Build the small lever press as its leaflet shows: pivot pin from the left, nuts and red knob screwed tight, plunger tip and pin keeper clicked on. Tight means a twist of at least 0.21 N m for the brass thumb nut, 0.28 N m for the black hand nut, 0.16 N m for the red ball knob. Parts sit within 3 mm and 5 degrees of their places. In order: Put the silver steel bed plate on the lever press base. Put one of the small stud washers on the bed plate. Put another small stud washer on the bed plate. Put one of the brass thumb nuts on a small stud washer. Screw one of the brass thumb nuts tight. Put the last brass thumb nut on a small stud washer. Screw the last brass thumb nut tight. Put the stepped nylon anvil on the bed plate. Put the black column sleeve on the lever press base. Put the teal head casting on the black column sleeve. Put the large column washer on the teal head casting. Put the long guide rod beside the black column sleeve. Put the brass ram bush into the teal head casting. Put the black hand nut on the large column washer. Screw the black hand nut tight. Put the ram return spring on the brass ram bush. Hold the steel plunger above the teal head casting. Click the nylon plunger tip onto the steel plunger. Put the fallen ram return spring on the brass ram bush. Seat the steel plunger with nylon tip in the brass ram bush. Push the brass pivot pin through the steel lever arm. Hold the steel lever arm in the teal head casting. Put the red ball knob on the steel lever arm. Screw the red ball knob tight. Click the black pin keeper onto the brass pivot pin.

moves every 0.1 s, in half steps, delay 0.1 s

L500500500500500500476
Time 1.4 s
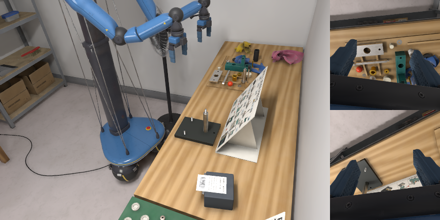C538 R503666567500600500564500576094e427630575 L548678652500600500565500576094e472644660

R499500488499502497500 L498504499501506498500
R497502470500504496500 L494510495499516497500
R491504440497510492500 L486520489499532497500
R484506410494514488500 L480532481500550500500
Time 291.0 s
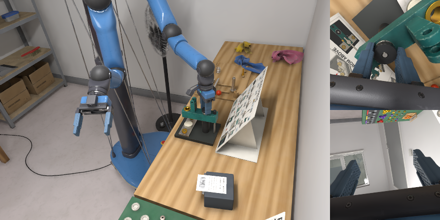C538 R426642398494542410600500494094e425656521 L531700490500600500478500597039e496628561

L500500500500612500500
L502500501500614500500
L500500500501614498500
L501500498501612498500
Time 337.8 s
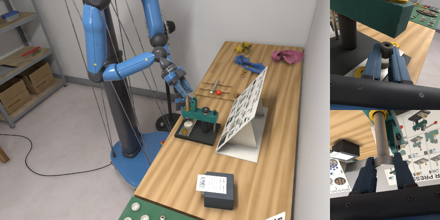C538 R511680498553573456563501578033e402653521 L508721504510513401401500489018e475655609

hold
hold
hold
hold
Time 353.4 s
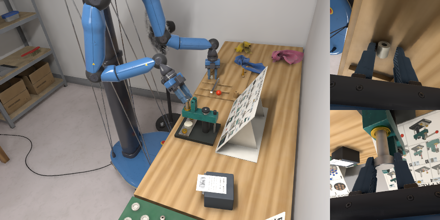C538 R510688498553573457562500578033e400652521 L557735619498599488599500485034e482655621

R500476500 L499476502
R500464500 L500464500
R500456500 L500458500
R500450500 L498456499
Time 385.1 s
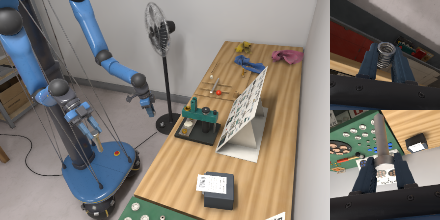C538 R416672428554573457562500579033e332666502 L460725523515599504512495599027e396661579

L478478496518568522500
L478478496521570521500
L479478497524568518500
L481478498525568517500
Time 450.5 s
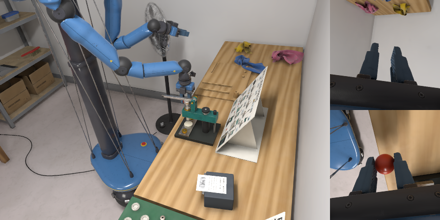C538 R509726544500600500591500459032e433651530 L519657629581543539457500590025e401661628

hold
hold
hold
hold
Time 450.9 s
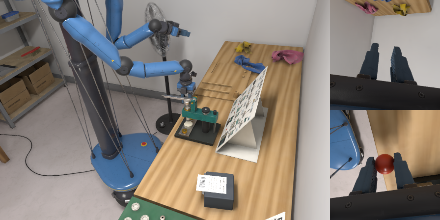C538 R510726544500600500591500459032e433651530 L520657630581543539457500590025e401661628

hold
hold
R500496500 L502498501
R500484500e500486500 L500484500e500486500
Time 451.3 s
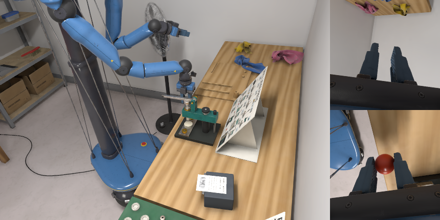C538 R510726544500600500591500459032e433651530 L520657630581543539457500590025e401661628

R498468499e502468501 L498466499e500468500
R498456499e500458500 L498454499e500458500
R498452499e498458499 L498452499e503458499
R500452500e500460500 L500454500e503460499
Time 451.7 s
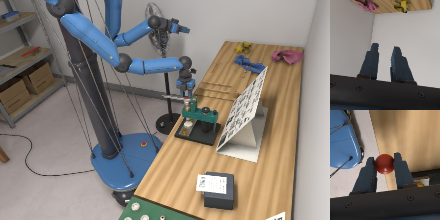C538 R510719544500600500591500459032e433646530 L520651630581543539457500590025e402656628

R502460501e500460500 L500462500e498460499
R502476501e502462501 L499476502e495462502
hold
R497500501
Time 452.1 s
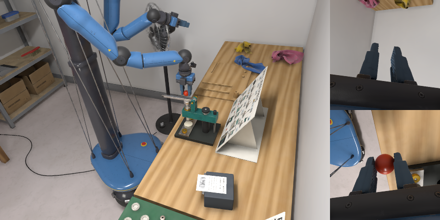C538 R510711544500600500591500459032e433637530 L520642630581543539457500590025e401647628

hold
hold
hold
R493490492494496495500
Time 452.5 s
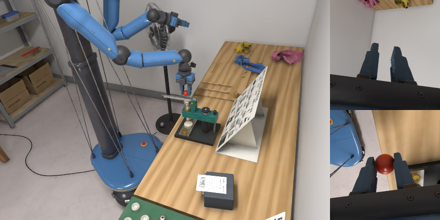C538 R510711544500600500591500459032e433637530 L520642630581543539457500590025e401647628

R484482483485492486500
R468474474473486474500
R458464464462482464500 L498498499
R451456459455478460500
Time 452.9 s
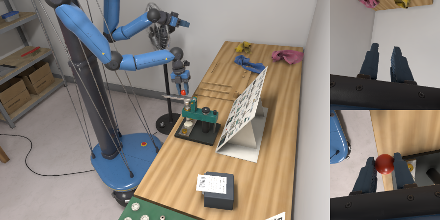C538 R505707540515598486593481468032e422643530 L520643630581543539457500590025e401647628

R448452455450476456500
R448450455449476453500
R449448458449476453500
R449446458448476455500
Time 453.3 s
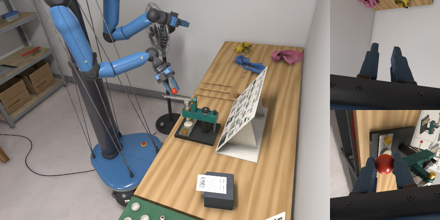C538 R494696530550576460583444498032e393651525 L520642630581543539457500590025e401647628

R449444459448476455500
R447442463449476453500
R445442467451476454500
R448446470452476457500
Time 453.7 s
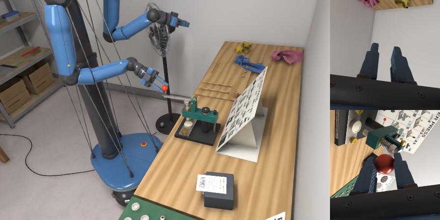C538 R482683521579536450557426536032e370650514 L520642630581543539457500590025e401647628

R450452474457478459500
R462464482468482469500
R476476490478488481500
R490490497489494490500
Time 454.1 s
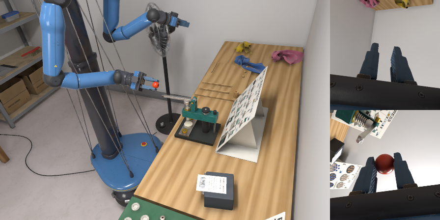C538 R473674516591501457530428563032e355645505 L520642630581543539457500590025e401647628

R498498499
R500500500
hold
hold
R500510500e500510500 L500508500e500510500
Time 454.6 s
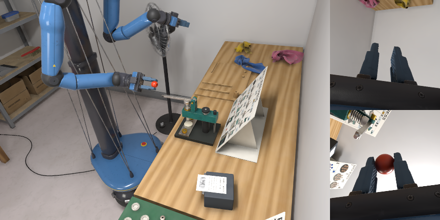C538 R472673516591497459527429565032e353644505 L520642630581543539457500590025e401647628

R500526500e500528500 L500526500e500526500
R500540500e502540501 L500542500e497538501
R500548500e502542501 L500548500e497540501
R500548500e504542502 L500548500e497540501
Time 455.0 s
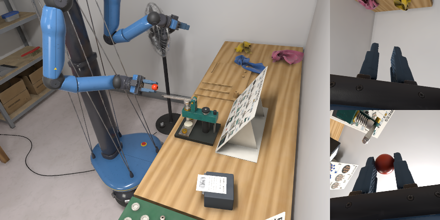C538 R472679516591497459527429565032e354649505 L520648630581543539457500590025e401651628

R500542500e502542501 L500542500e500540500
R500528500e498540499 L500528500e504542500
R500512500e496524498 L500510500e505528498
hold
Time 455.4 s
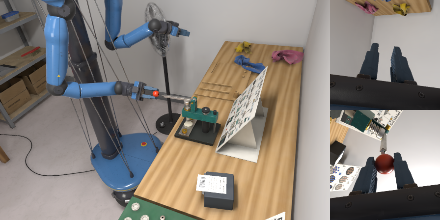C538 R472688516591497459527429565032e354658505 L520657630581543539457500590025e401661628

hold
hold
hold
R503500499460502518500
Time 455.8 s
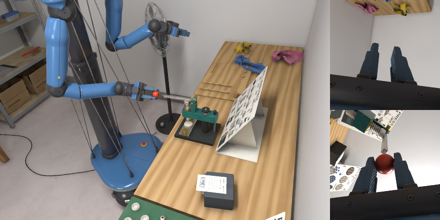C538 R472688516591497459527429565032e353659505 L520657630581543539457500590025e401662628

R505500498420504537500
R508500497408504544500
R508502497408502544500
R506502496408502544500
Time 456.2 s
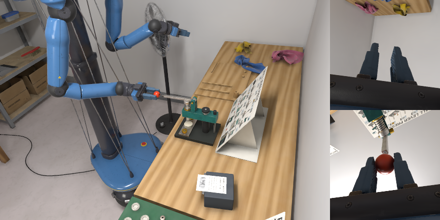C538 R473688515591497458541484590032e354660506 L520657630581543539457500590025e401662628

R506500496408504542500
R505500498408504542500
R505500498416502541500
R505500498448502526500
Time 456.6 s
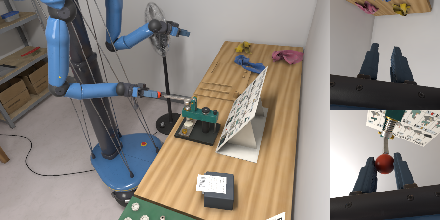C538 R475689515591497458536558574032e354660507 L520657630581543539457500590025e401662628

hold
R500500500497500501500
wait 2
R501500498
R506500496
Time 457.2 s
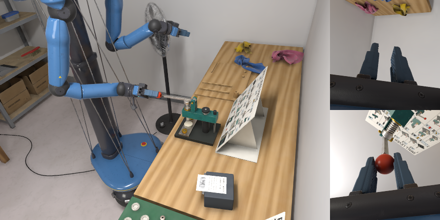C538 R475689515591497459531571563032e355660508 L520657630581543539457500590025e401662628

R509500495
R509500495
R508500497499500502500
R508498497
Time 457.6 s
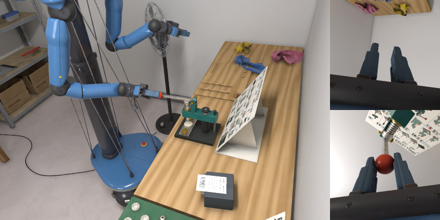C538 R477689514591497459531571564032e355660509 L520657630581543539457500590025e401662628

R509498495
R509500495
hold
R500500500
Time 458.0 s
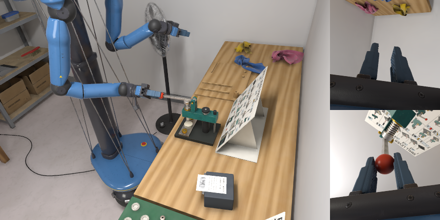C538 R478689513591497459531571563032e356661511 L520657630581543539457500590025e401662628

hold
hold
hold
hold
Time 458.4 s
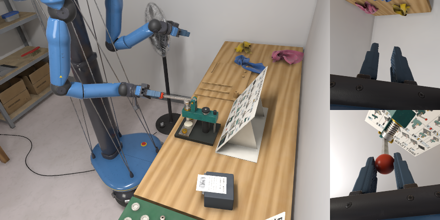C538 R478689513591497459531571563032e356661510 L520657630581543539457500590025e401662628

hold
R500500500537500483500
R500500500575498465500
R501500498584498459500
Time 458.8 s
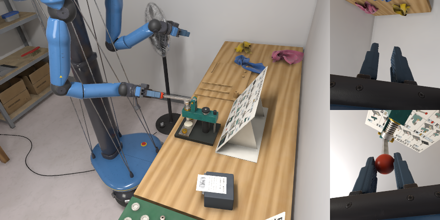C538 R478689513591498458536554576032e356661510 L520657630581543539457500590025e401662628

R501500498585498457500
R501500498587498458500
R501500498587498458500
R501500498587498458500
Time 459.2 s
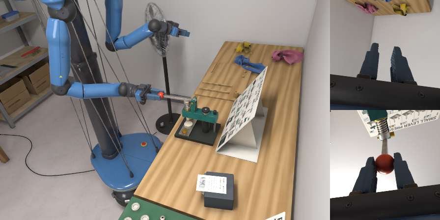C538 R478689513591497459540484590032e356661511 L520657630581543539457500590025e401662628

R501500498581498461500
R501500498549500477500
R501500498515500492500
hold
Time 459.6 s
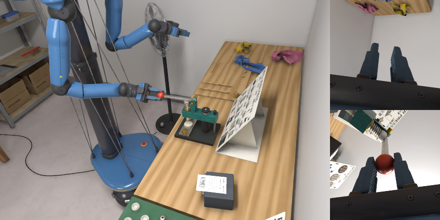C538 R478689513591497459530437572032e356661511 L520657630581543539457500590025e401662628

hold
R501500498500502500510
hold
hold
hold
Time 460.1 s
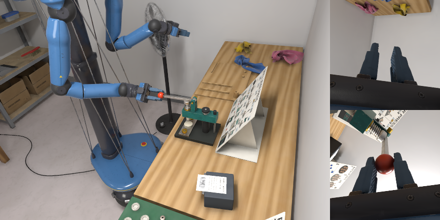C538 R478689513591497459530437572032e356661511 L520657630581543539457500590025e401662628

hold
hold
R500500500494500504500
R499500502459500520500
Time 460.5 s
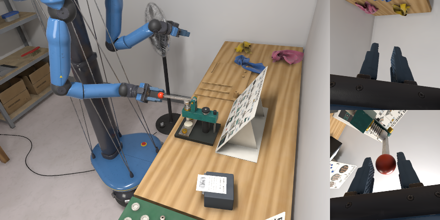C538 R479689513591497458531437572042e356661511 L520657630581543539457500590025e401662628

R498498499423502536500
R500498500408504544500
R500500500404504547500
R500500500403502549500
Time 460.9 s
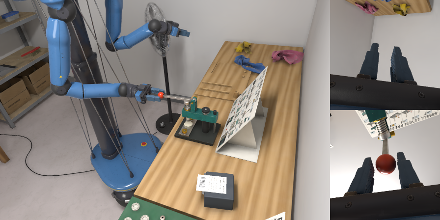C538 R478689513591497459541496591042e356661511 L520657630581543539457500590025e401662628

R500500500403504549500
R500498500402504546500
R500498500402502546500
R498500499403502549500
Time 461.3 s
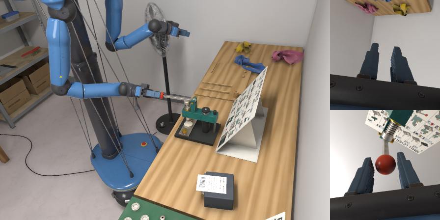C538 R478689513591498458531571563042e356661511 L520657630581543539457500590025e401662628

R500500500404504547500
R500500500402504546500
R500500500404502547500
R500500500404502547500
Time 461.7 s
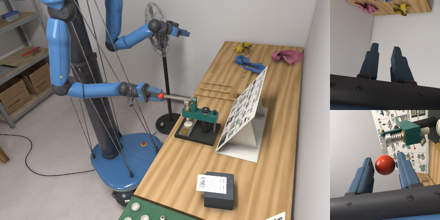C538 R478689513590498457499600494042e356661510 L520657630581543539457500590025e401662628

R500498500404502547500
R500498500404502547500
R500500500402502546500
R500500500402502546500
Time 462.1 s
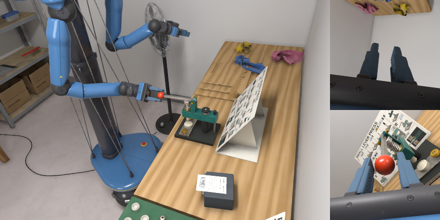C538 R478689513590498457468564430042e356661510 L520657630581543539457500590025e401662628

R500500500402504546500
R500500500402504546500
R500500500404502547500
R500500500404502547500
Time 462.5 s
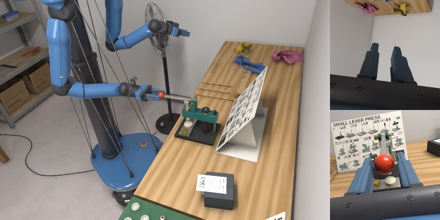C538 R478689513590497457457487411042e356661511 L520657630581543539457500590025e401662628

R499500502402502546500
R500500500402502546500
R500500500410502543500
R500500500445502527500
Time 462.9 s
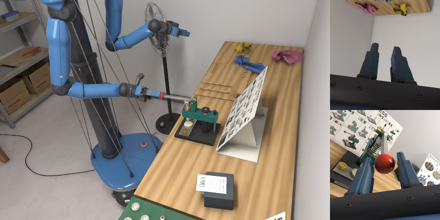C538 R478689513591496458473419449042e356661511 L520657630581543539457500590025e401662628

R500498500481500511500
hold
R500500500
R499500502501500498500
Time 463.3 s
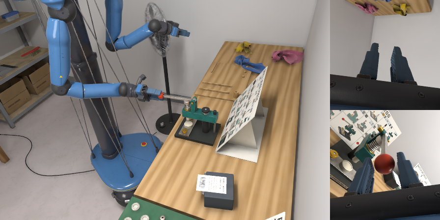C538 R478689513591497458480409463042e356661511 L520657630581543539457500590025e401662628

hold
R500500500500500500460
R501500498500500500460
R500500500500500500460
hold
